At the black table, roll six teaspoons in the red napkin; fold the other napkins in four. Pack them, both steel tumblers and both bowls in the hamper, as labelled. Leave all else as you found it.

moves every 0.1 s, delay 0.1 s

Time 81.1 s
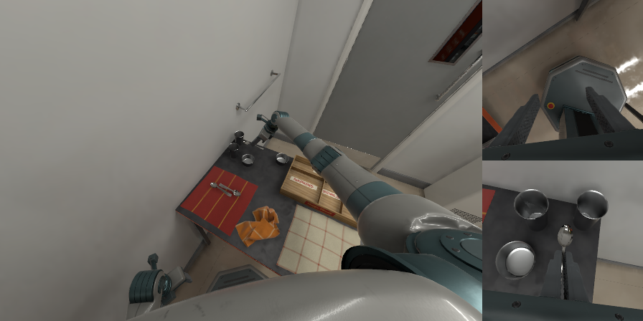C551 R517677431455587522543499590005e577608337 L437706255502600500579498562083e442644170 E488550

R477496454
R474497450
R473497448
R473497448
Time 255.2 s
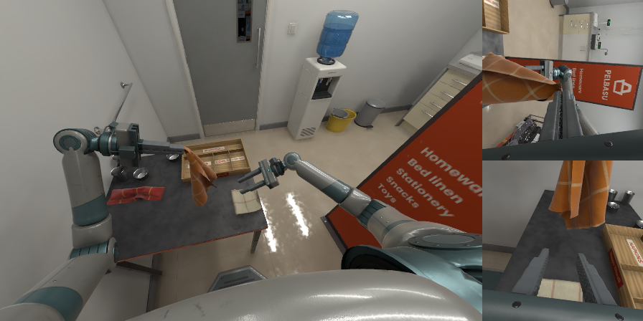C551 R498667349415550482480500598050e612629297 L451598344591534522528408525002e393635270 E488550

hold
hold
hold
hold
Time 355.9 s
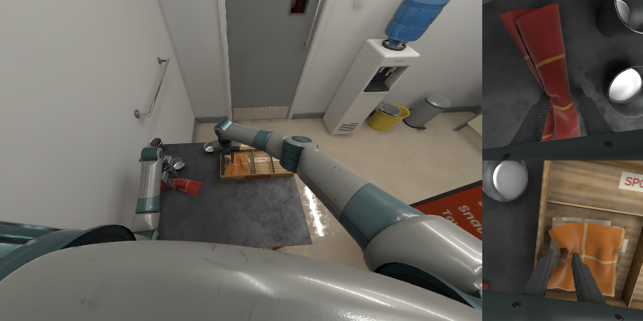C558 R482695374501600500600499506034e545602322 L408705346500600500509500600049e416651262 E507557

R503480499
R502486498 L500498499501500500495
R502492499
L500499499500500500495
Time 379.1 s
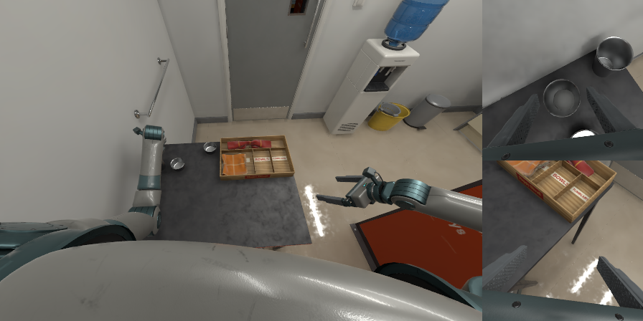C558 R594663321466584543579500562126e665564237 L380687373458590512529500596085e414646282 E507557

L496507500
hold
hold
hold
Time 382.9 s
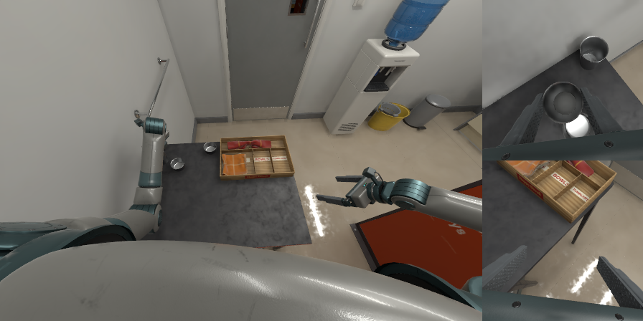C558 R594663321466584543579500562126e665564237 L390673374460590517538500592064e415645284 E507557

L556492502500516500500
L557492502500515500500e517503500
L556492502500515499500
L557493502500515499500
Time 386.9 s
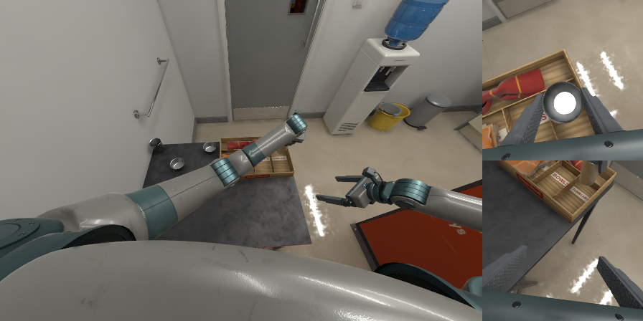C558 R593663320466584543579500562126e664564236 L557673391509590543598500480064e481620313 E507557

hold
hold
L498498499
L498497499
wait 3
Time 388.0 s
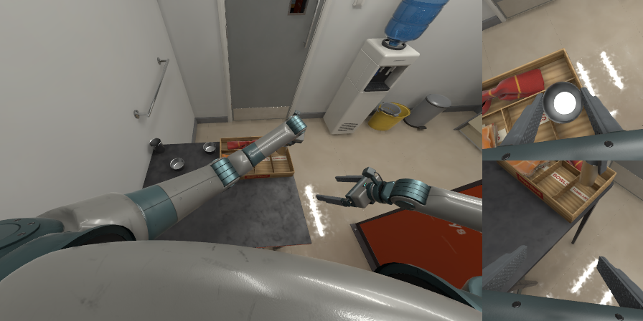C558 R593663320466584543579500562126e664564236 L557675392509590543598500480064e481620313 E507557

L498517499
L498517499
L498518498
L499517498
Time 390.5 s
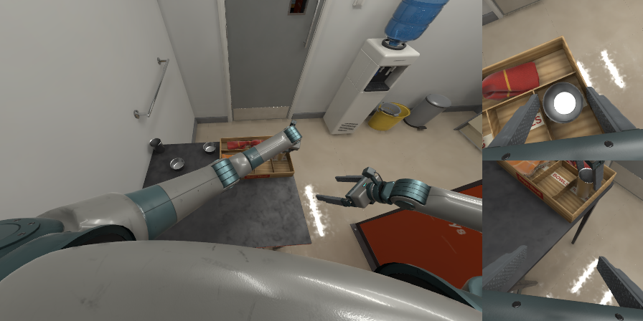C558 R593663320466584543579500562126e664564236 L557688391509590542598500479084e481620313 E507557

L497476491
L495471491
L492468491
L489469494
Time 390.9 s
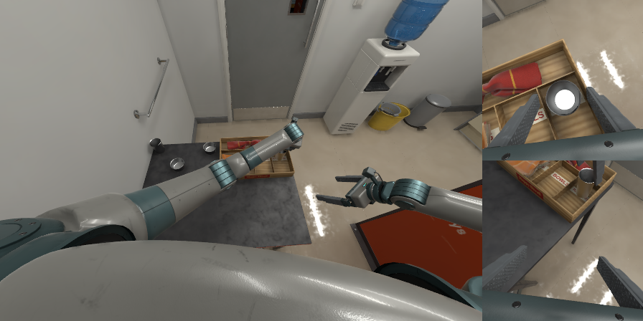C558 R593663320466584543579500562126e664564236 L556680389509590543598500479084e479622313 E507557

L489471495
L490474497
L490478498
L491482498500500500503
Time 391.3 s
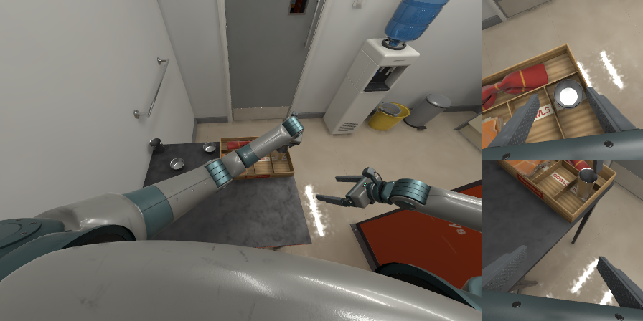C558 R593663320466584543579500562126e664564236 L553671388509590543598500479084e475623314 E507557

L493486498
L495490498
L497494499
hold
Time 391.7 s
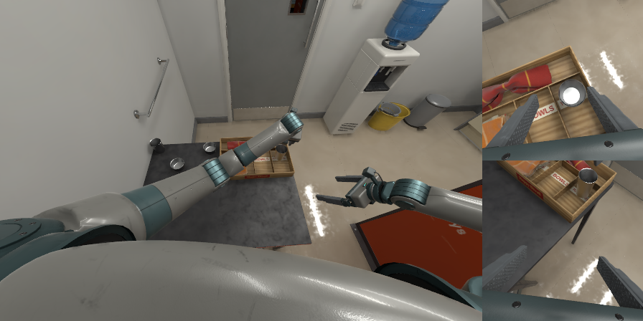C558 R593663320466584543579500562126e664564236 L551666387509590543598500479087e473623315 E507557

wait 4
L498499500
L492500503500498500500
L480501510500495500500
L463504519499490499500
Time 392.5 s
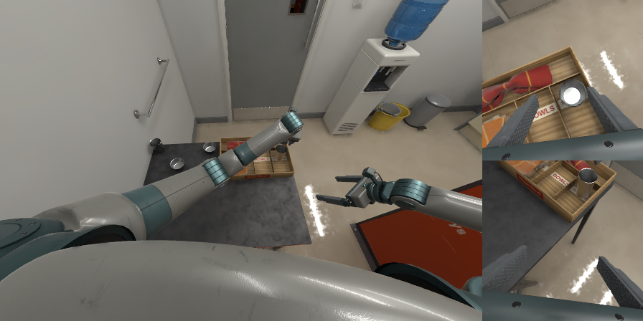C558 R593663320466584543579500562126e664564237 L550666388509590543598500480087e473623315 E507557

L445507528499485499500
L426510536499480498500e473507503
L408512540499476499500e468510501
L390513542499473499500e464511499
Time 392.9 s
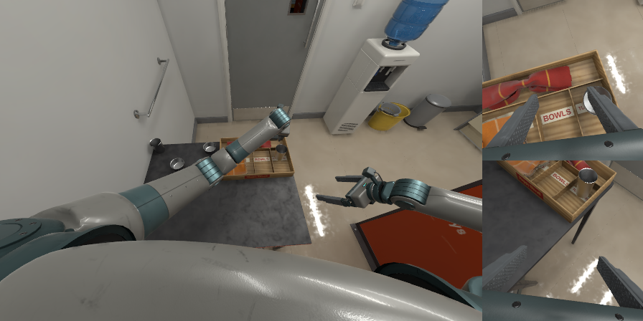C558 R593663321466584543579500562126e664564237 L535669396504591542600499495087e466624316 E507557

L374514540499469500500e458511499
L359514535500466500500e454511497
L347513528501465501500e450510496
L339511519501464502500e448509494
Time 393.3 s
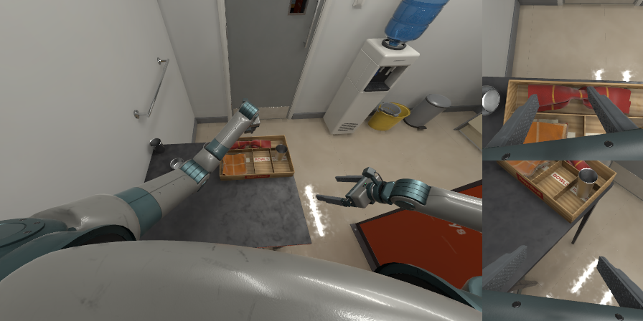C558 R593663320466584543579500562126e664564236 L496674410491591540596497528087e452628315 E507557

L336507509501464504500e448507493
L337504498502464504500e450506492
L344499489502466505500e452504491
L354496481502468505500e455502490
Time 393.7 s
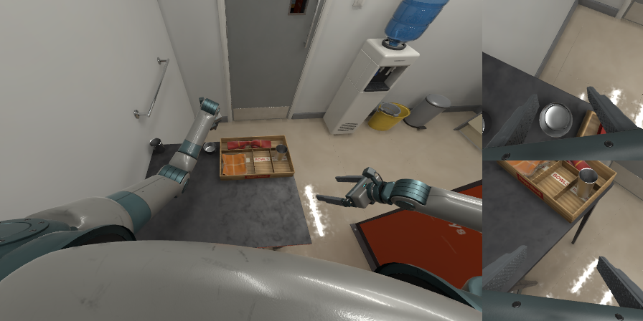C558 R593663320466584543579500562126e665564236 L442677415473591533576499564087e435631313 E507557

L369493476502471505500e460500491
L387492473502475505500e465499491
L407492474502479504500e471499492
L429492478502484504500e478498494
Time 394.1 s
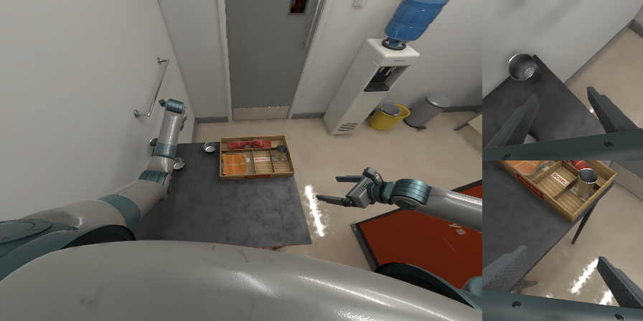C558 R594663320466584543579500562126e665564236 L397676408460589523550500587087e420632309 E507557

L451494484501489503500e486498497
L474496491
L489497496
L497498498500499501500
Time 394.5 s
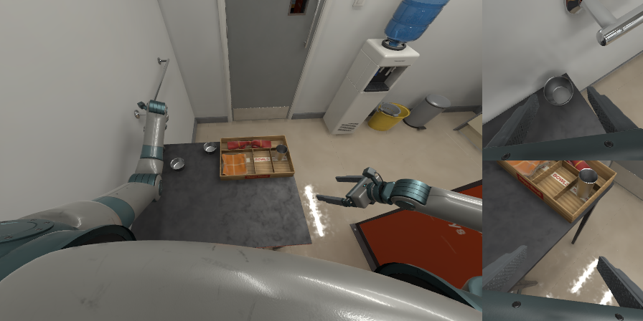C558 R594663320466584543579500562126e665564236 L377674402454587518536500593087e414632307 E507557

hold
hold
L500500499
hold
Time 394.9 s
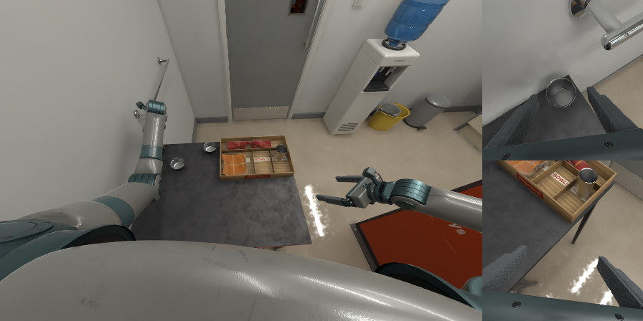C558 R594663320466584543579500562126e665564236 L376673402453586518536500593087e414632307 E507557

hold
L501501499
hold
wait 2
L498500499
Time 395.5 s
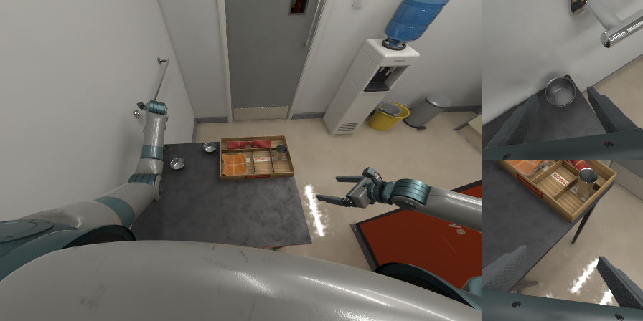C558 R594663320466584543579500562126e665564236 L377674402453586518536500593087e414632307 E507557

L496505499
L493511500
L491518500
L489521501
L489523501
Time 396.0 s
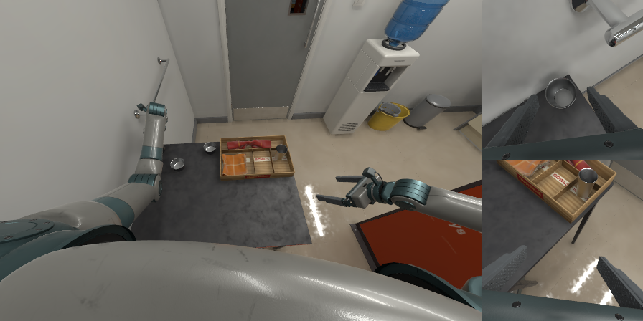C558 R594663320466584543579500562126e665564236 L375677402453587517536500593087e414632307 E507557

L488522502501500499500
L489521502
L489519503
L491515502
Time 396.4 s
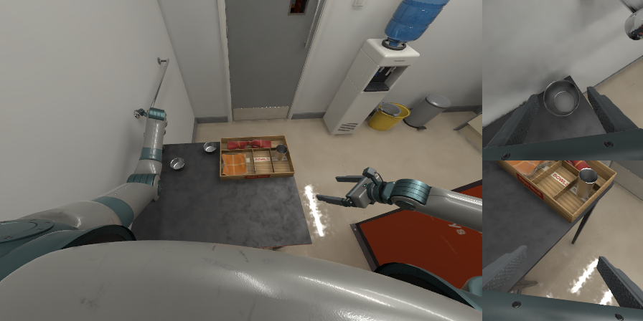C558 R594663320466584543579500562126e665564236 L372685403453587518535500594087e413632307 E507557

L492511502
L495506500
hold
hold
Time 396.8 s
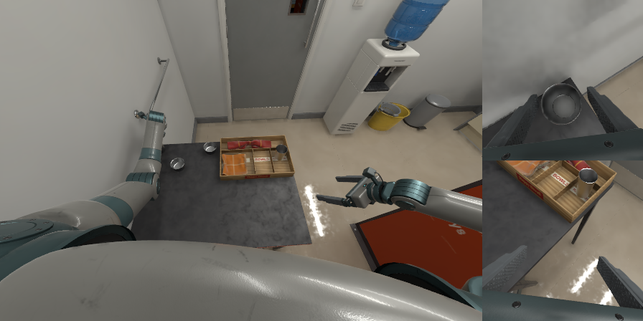C558 R594663320466584543579500562126e665564236 L369689404454587518535500593087e412631307 E507557

L499500499500500500492
hold
hold
L500499499
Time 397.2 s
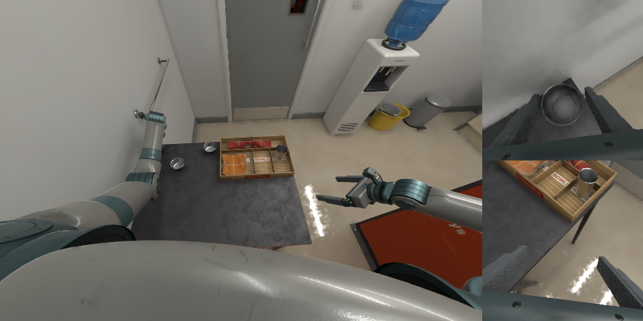C558 R594663320466584543579500562126e665564236 L369690404454587518535500593079e412631308 E507557

L500499499500500500494
hold
hold
L499499499500500500493
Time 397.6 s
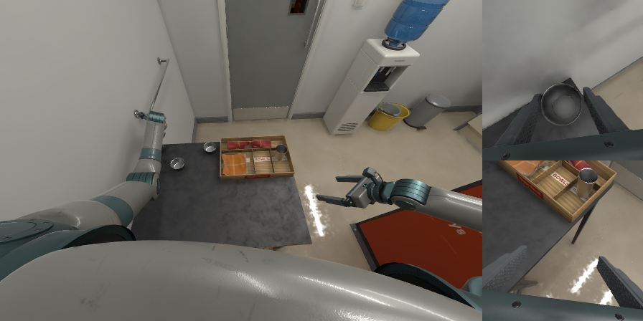C558 R594663320466584543579500562126e665564236 L369690404454587518535500594073e412631308 E507557

hold
hold
hold
L499499499500500500493
hold
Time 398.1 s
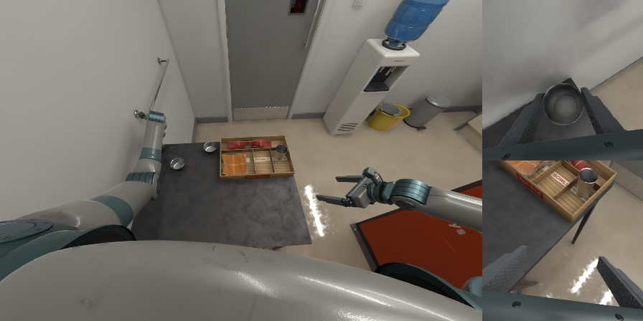C558 R594663320466584543579500562126e665564236 L369690404454587518535500593066e412631308 E507557

hold
hold
L500499499500500500493
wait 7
L499499499
L499498499
hold
hold
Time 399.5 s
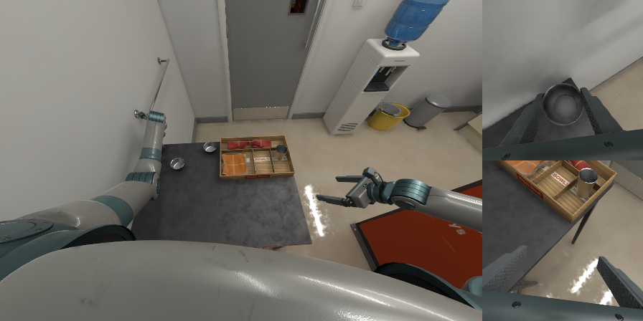C558 R594663320466584543579500562126e665564236 L369690404453587518536500593064e412631308 E507557

L502493498
L504486497
L508477496
L511470495
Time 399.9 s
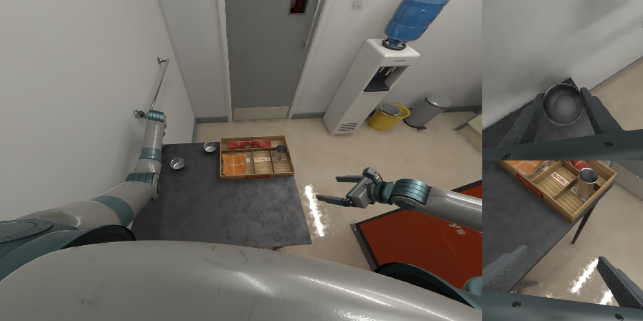C558 R594663320466584543579500562126e665564236 L370687404453587518536500593064e412631307 E507557

L514469494500501500500
L518471494500502500500
L525478493500505500500
L533484492500507500500
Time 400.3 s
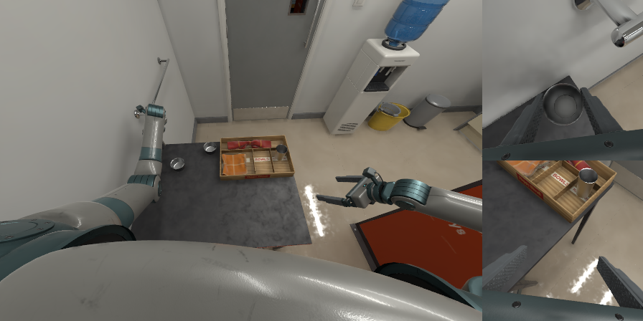C558 R594663320466584543579500562126e665564236 L375677402454587519537500593064e413633306 E507557

L543489489500509500500e511513486
L550491487500511500500
L555492486500512500500
L556492486500513500500
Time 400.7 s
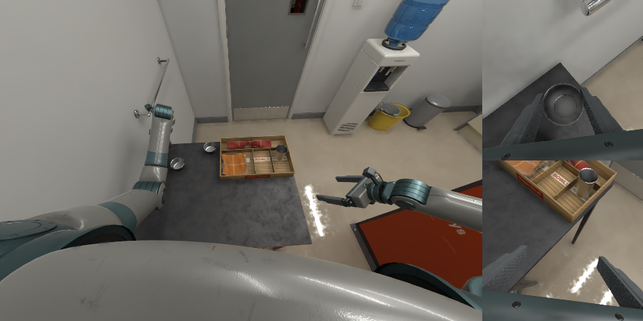C558 R594663320466584543579500562126e665564236 L390673399456586524547500588064e417637301 E507557

L556492486500513500500
L556492487500513499500
L557492486499513499500
L557491486499513499500e517507491
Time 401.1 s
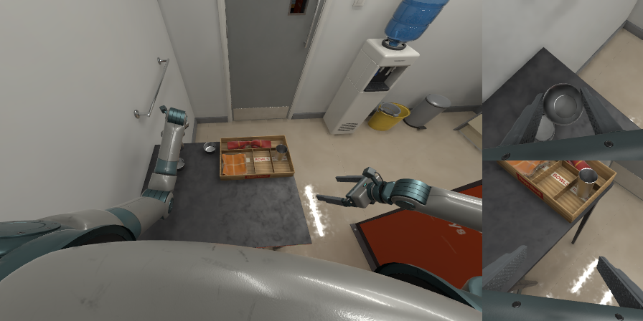C558 R594663320466584543579500562126e665564236 L409671395460586531560499580064e423642296 E507557

L557491486500513500500
L556492486500513500500
L557494487500514500500
L557495488500515500500
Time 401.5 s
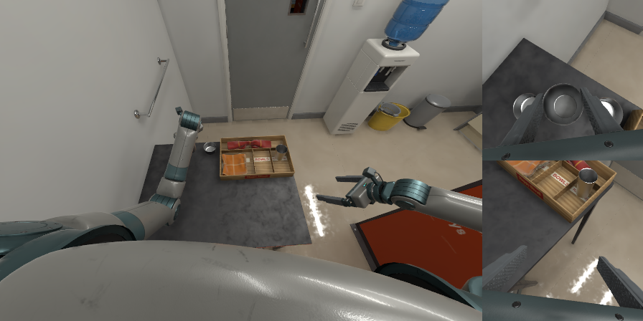C558 R594663321466584543579500562126e665564236 L428668390465586536571500570064e429644292 E507557

L558497489500516499500
L558498490500517499500e516503495
L559499490500518499500e515502496
L559499490500518500500e515502497
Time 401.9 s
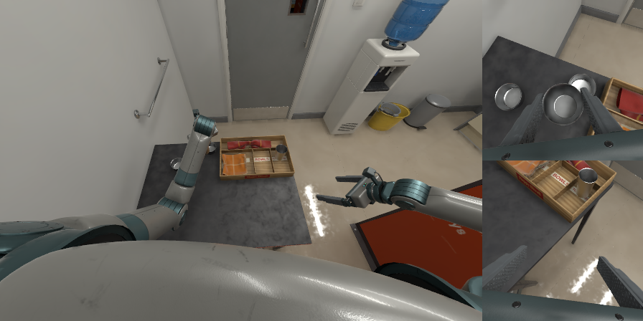C558 R593663321466584543579500562126e665564237 L448667387472587542583500555064e435646289 E507557

L559500490500518500500e517502497
L560500490500518500500e519501498
L559499490500517499500e519500499
L560499490500517499500e519499500
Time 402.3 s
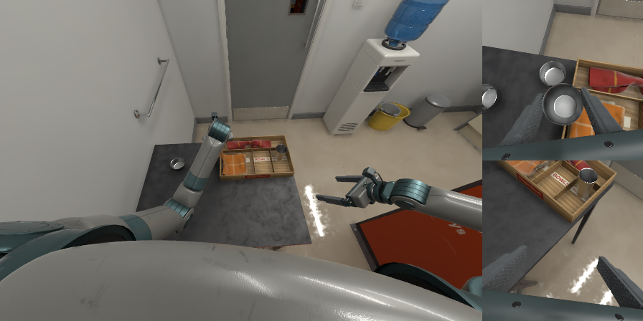C558 R593663321466584543579500562126e665564237 L468668384481586547593500537064e440647288 E507557

L559499490500517499500
L559499489500518499500
L559499489500518499500
L560499489500518500500
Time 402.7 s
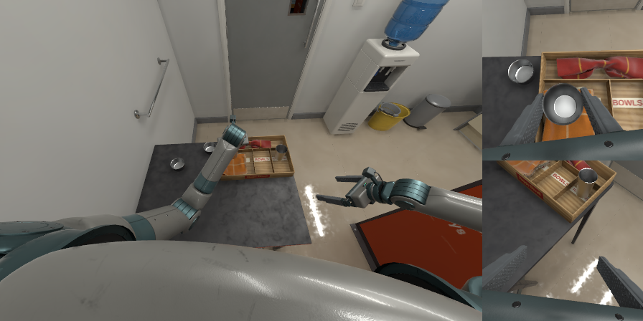C558 R593663321466584543579500562126e665564237 L489668381491587549598500518064e447647287 E507557

L560499489500518500500
L560499489500518500500
L559499489500518499500
L559499489500518499500e520493508
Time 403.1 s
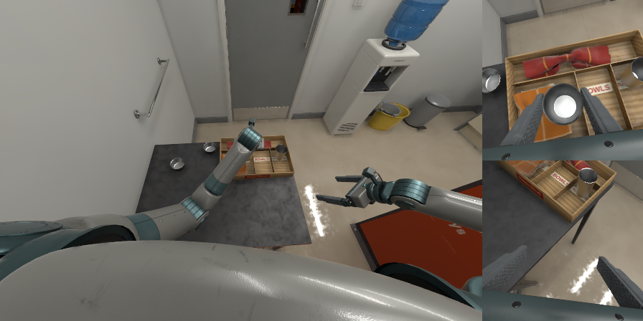C558 R593663321466584543579500562126e664564237 L509668377501587550600500497064e454646288 E507557

L559499488500518499500
L559499488500518499500
L557499488500517499500
L555498489500516499500
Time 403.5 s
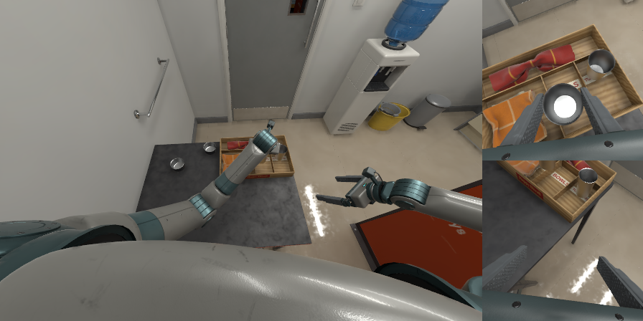C558 R593663321466584543579500562126e664564237 L529668374512587548597500476064e461644290 E507557

L550499490500514500500e519489512
L546501491500512500500e512487519
L539504494500509500500e511487518
L533506497e513488513
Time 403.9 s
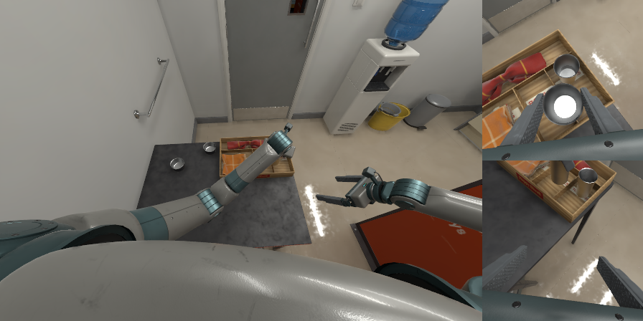C558 R593663321466584543579500562126e664564237 L546668371519587546592501461064e467640294 E507557

L526508499499503499500e512489511
L521507499e508489513
L516506500e505491512
L512504499
